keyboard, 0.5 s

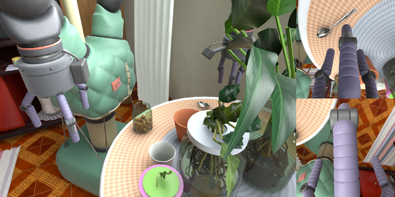R -173 261 307, 0 100 0, -43 0 -90, 102. L 249 316 555, 0 100 0, 70 0 -71, 46. Camera 451, -2 55 83, 100 3 0

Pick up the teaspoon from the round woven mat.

L> d5 f38 s5 q20 x8
